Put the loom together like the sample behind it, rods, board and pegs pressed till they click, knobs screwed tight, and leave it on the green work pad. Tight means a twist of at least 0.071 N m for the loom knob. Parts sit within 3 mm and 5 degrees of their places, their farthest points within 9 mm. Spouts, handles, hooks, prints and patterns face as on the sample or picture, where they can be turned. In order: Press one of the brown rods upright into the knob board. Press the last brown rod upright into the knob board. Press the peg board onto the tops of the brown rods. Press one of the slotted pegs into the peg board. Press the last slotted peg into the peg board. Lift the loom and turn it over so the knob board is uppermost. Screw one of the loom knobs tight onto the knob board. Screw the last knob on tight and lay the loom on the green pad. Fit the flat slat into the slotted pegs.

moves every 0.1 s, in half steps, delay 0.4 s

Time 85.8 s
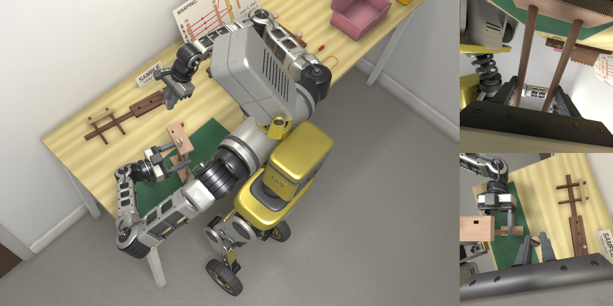C563 R468834461468590472432498573017e542796521 L483859433588500547453500588072e452828345

R507488461500484500500
R494504472
R492508484
R495504493
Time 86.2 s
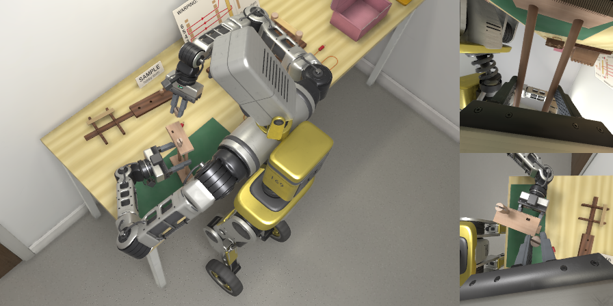C563 R476821446479591464412498547017e536790518 L483859433588500547453500588072e452828345

hold
hold
hold
hold
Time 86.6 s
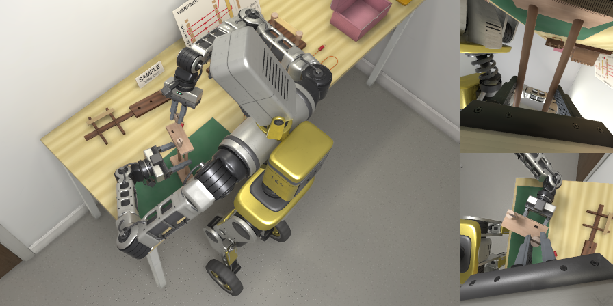C563 R476821441481591463410498543017e532789514 L483859433588500547453500588072e452828345

R500500500500498500500
hold
hold
hold
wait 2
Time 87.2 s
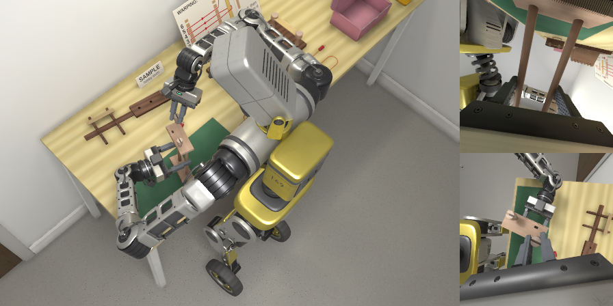C563 R476821441481591462409498542017e532789514 L483859433588500547453500588072e452828345

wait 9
R493502488
R486506473499502498500
R484508470
R488508475
R495508487
R499510496
R500508500
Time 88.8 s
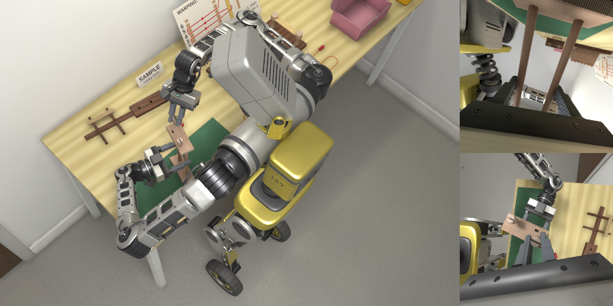C563 R474822438481591462410499543017e530789512 L483859433588500547453500588072e452828345

R500506500
hold
hold
hold
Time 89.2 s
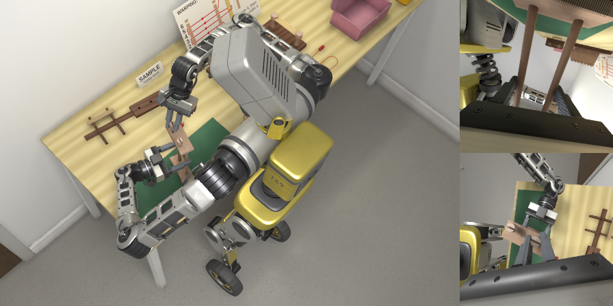C563 R473824435481591462410499543017e527790510 L483859433588500547453500588072e452828345

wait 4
R500502500
R500504500
R500506500
R500508500
R500512500
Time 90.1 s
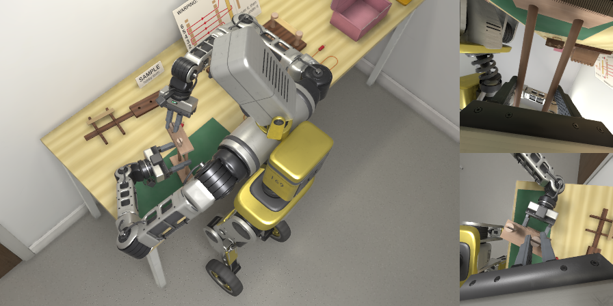C563 R473825435481591462410499543017e527791510 L483859433588500547453500588072e452828345

R500514500
R502518499
R502522499
R502524499
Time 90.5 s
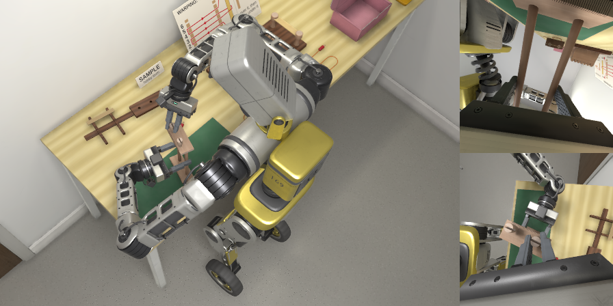C563 R472825435481591462410499543017e527791510 L483859433588500547453500588072e452828345

R502526499503500497500
hold
hold
hold
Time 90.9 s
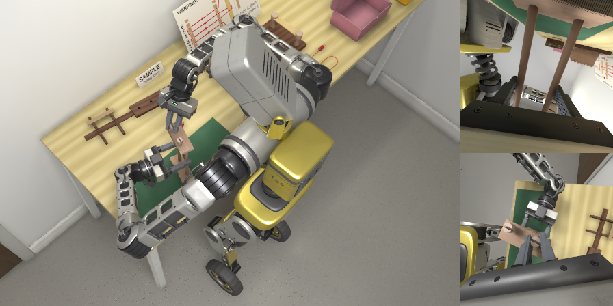C563 R472827435480590462410499543017e528792510 L483860433588500547453500588072e452828345

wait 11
R501510497501500497500
R501502497499498498517
R501500497
R500500500500500500500
hold
R500500500
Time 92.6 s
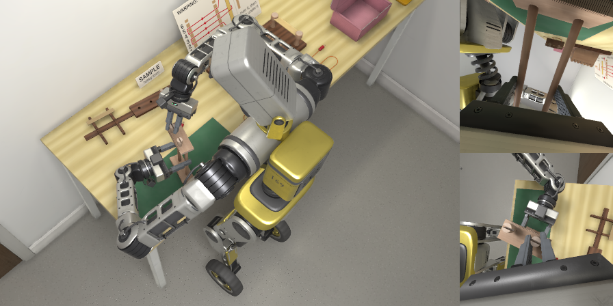C563 R472827435481591462410499543017e528792510 L483860433588500547453500588072e452828345

hold
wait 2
R501498502
R504486509
R508474521502498499500
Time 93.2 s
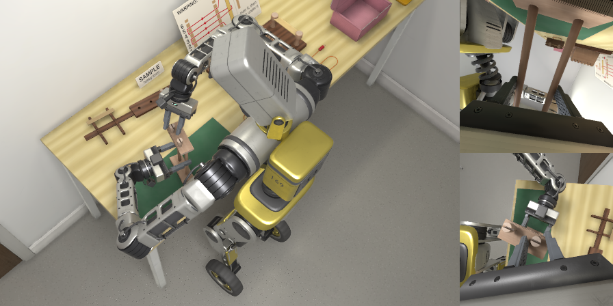C563 R472827435481591462410499543034e528792510 L483859433588500547453500588072e452828345

R510476537504492500500 L500500500
R505488554507482502503 L500498500
R493518573511468502500 L500482500
R484546587516458503500 L500466500503500503500
R478564594518452502500 L498462501517500517500
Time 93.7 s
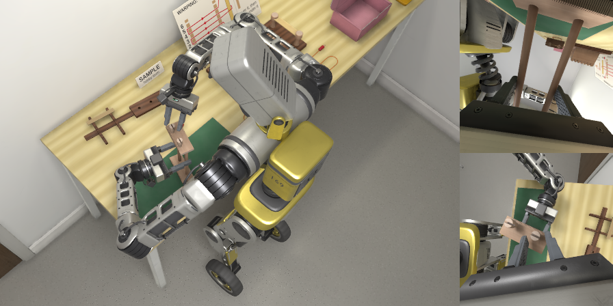C563 R474824438482591462409499542034e529791511 L483859433588500547453500588072e452828345

R477568596518450502500 L498468501530502529500
R475570599518450504500 L498474501537502535500
R473570600518448504500 L495478504538504537500
R473570598518448504500 L493484509538506537500
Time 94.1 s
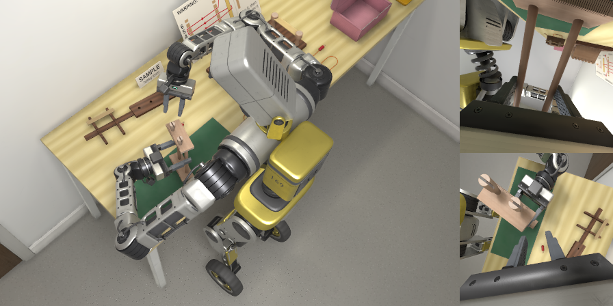C563 R472829454489594467402495518037e533792515 L483855433588501547453497588072e451826344

R474570595519448506500 L490486512538506537500
R474570595519448506500 L488488513537506535500
R472568596520450503500 L487490516535508536500
R472566590518452504500 L485490516536510538500
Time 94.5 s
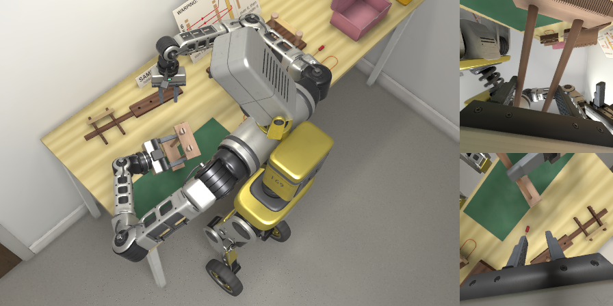C563 R466844475498597477402493480037e534796516 L482849434588512547461462584072e450822341

R475562582517456504500 L487490516536512538500
R480554567514464503500 L487490516535514536500
R483544551510474503500 L487492516535516536500
R489536528505486502500 L485494516533516537500
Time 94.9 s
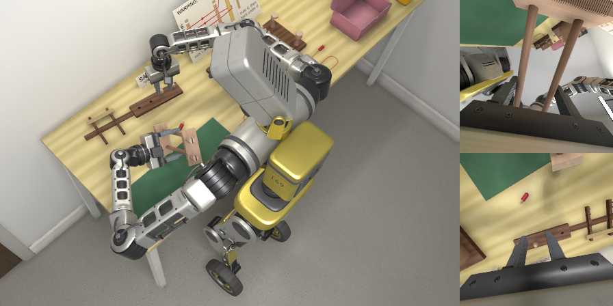C563 R460859496502600491417496445037e531799513 L480847437585524547480432571072e449821342

R497530508503494503500 L485492516533516537500
R498518501 L485492516532518535500
R500508500 L485492516532520535500
L485492516532522535500
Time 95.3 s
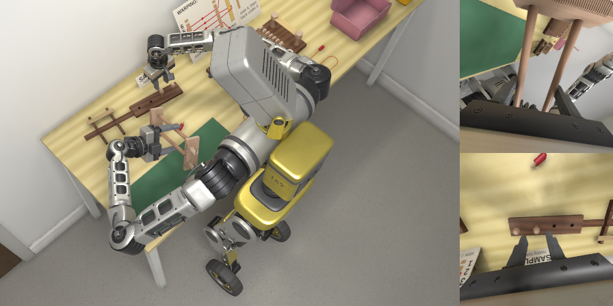C563 R457870509501600499432500427037e528803508 L477845440582535545509414550072e447822345

L485492516530522536500
L485492516530524536500
L485492516530526536500
L485492516528526534500
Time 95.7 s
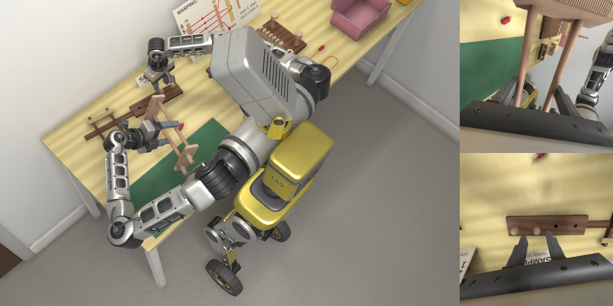C563 R456873509500600500433500426037e527805507 L473844444577546544538411525072e446822349

L483492517528528534500
L485492516528530534500
L485492516527530532500
L484492515525530533500
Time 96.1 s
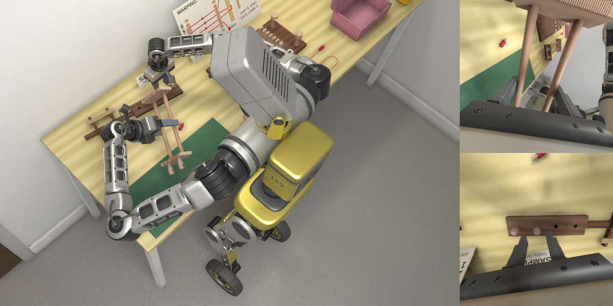C563 R456873509500600500433500426037e527805507 L470842447572556542563422496072e444822354

L484492515525532531500
L483492517525534531500
L483492517523534532500
L484492515523534532500
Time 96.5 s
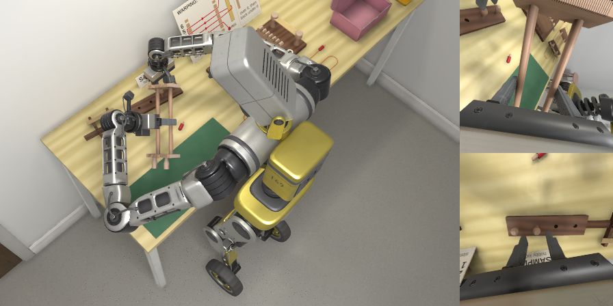C563 R456873509500600500433500426037e527805507 L466841451565565539576444466072e442822360

L484492515522536530500
L483492517520538531500
L483490517518536530500
L482488520512528521500
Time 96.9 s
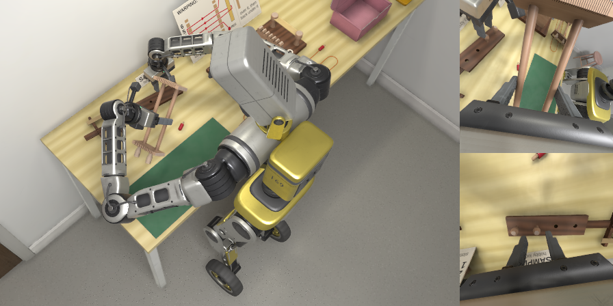C563 R456873509500600500433500426037e527805507 L463839454558574535574471439072e440821366

L482488520507516512500
L488492513504508505500
L498496505503502501500
hold
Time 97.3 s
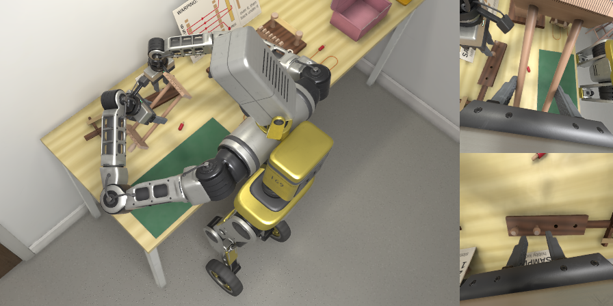C563 R456873509500600500433500426037e527805507 L459837458550581532558496419072e439819373

hold
hold
hold
hold
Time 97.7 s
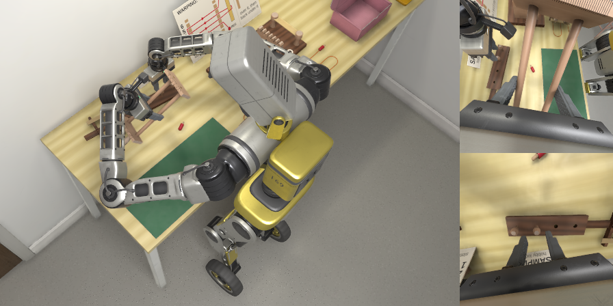C563 R456873509500600500433500426037e527805507 L457836460549582531554500416072e438818377

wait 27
R500516500
R499532498
R499542498
R500542500
R500536500
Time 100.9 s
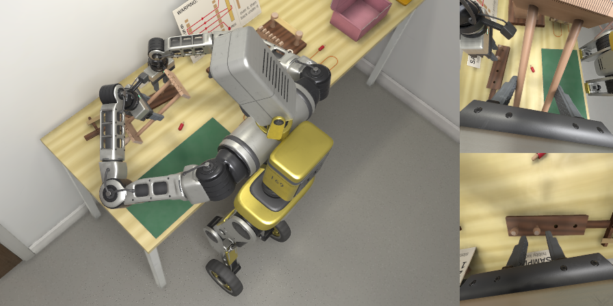C563 R456873509500600500433500426037e527805507 L457836460549582531554500416072e438818376

R500524500
R500512500
R500504500
hold
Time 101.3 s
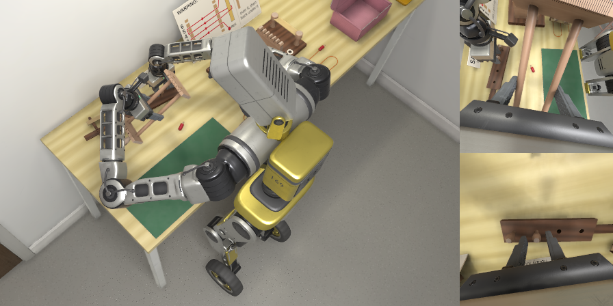C563 R456882509500600500433500426037e526808505 L457836460549582531554500416072e438818376

R500500500500500500472
hold
hold
hold
hold
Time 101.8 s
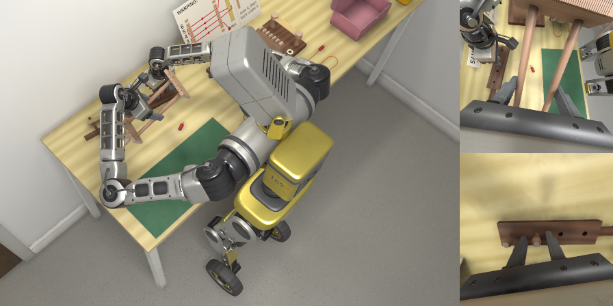C563 R456885509500600500433500426037e526810503 L457836460549582531554500416072e438818376

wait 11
R500482500
R500462500
R500444500500496504500
R504434499500490511500
R519426499498482518500
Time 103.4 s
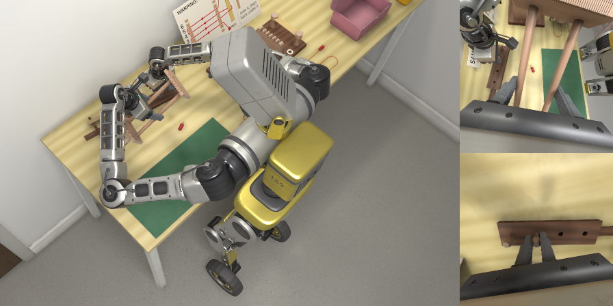C563 R456885509500600500433500426017e526810503 L457836460549582531554500416072e438818376

R535422495497476525500
R547416493496472529500
R554408490497470533500
R559404486496468536500
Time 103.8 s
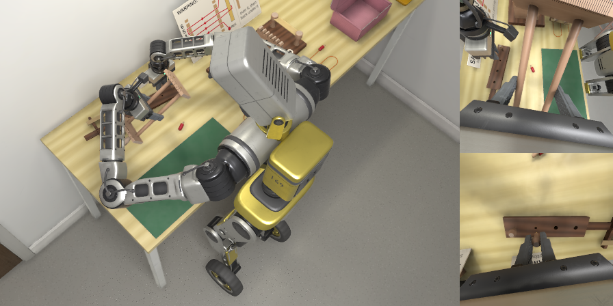C563 R456874509496600500436497424017e530805510 L457836460549582531554500416072e438818376

R562404483496466536500
R560404477496466534500
R554402469498466535500
R549404454498466535500
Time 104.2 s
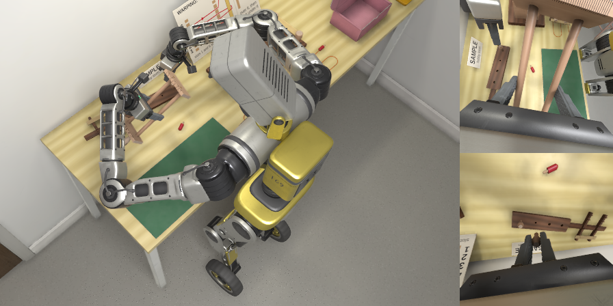C563 R465856508475597496453484413017e550798525 L457836460549582531554500416072e438818376

R542406441496466536500
R533410428496466536500
R527414417496466536500
R519424414497468533500
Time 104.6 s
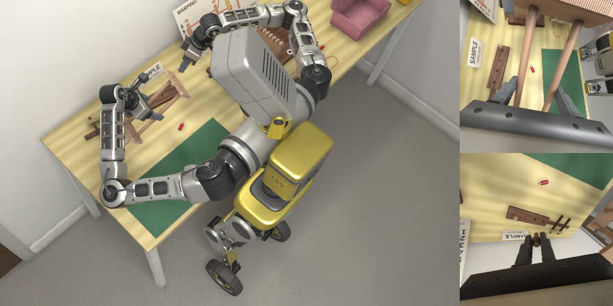C563 R478835503453587486482474405017e573794532 L457836460549582531554500416072e438818376

R514432418497470531500e508490499
R504452430497476525500
R494474445498482518500
R485496461497490510500
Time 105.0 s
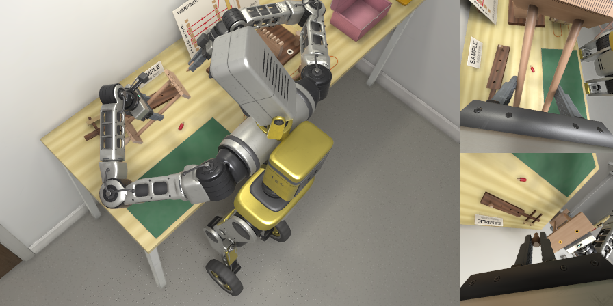C563 R486815488437572471512472405017e585792533 L457836460549582531554500416072e438818376

R481510477500496504500
R485512489
R492506497
hold
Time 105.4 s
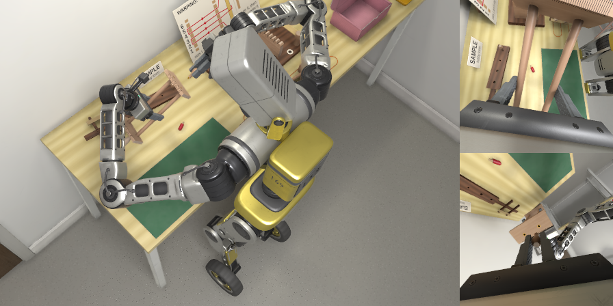C563 R487805473432560458534475409017e584791533 L457836460549582531554500416072e438818376

hold
hold
hold
R500500500
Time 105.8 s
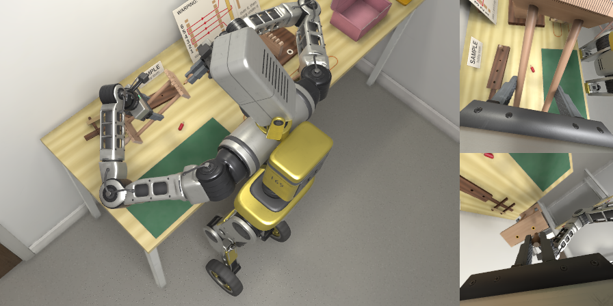C563 R484806470431558456536476410017e580793533 L457836460549582531554500416072e438818377

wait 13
R503508501498500501500
R507514502
R508516503499500503500
R505514502
R500510500
R495504498
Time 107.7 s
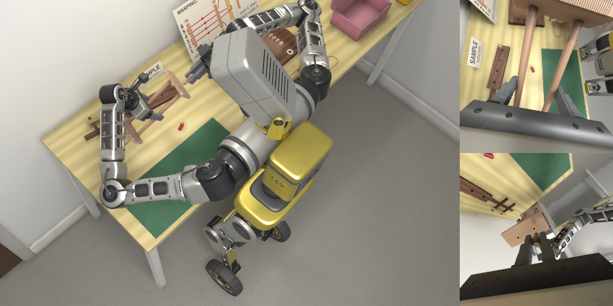C563 R485808470431558456536475410017e581793533 L457836460549582531554500416072e438818376

R492502497
R493500498
hold
R500500500
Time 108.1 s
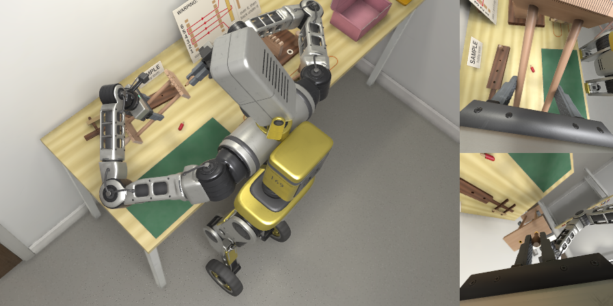C563 R485810471430557456537475410017e583795532 L457836460549582531554500416072e438818376

hold
hold
hold
hold
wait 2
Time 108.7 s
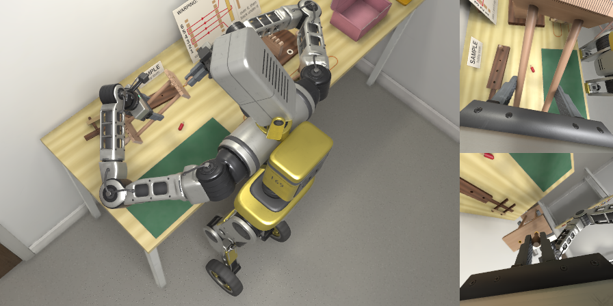C563 R484810470431557456537475410017e581795533 L457836460549582531554500416072e438818376

hold
R497500499
R492500497
R490502495
R488504496
R490504495
R492504497
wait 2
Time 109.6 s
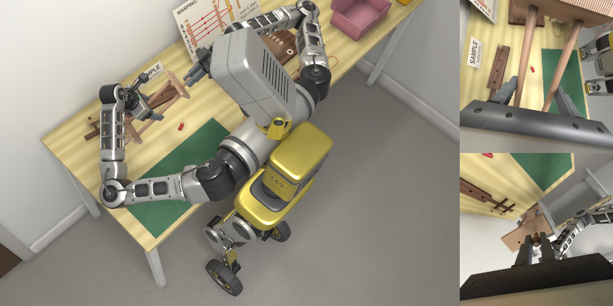C563 R483810470431557456537475410017e580795532 L457836460549582531554500416072e438818376

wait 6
R499500498483514489500
R499500498464530477500
R499502498442546464500
R499502498427558455500e500502500
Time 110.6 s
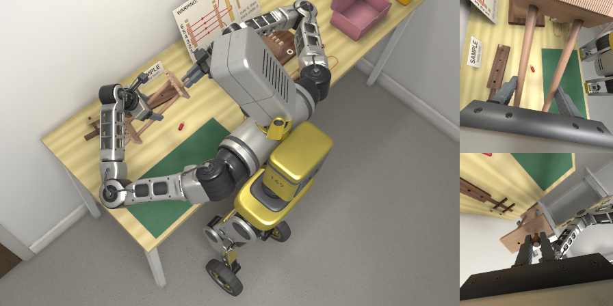C563 R481811469431557456537475410017e578796532 L457836460549582531554500416072e438818376

R499500498419564449500
R499500498416566448500
R499500498416566448500
R499500498416566448500
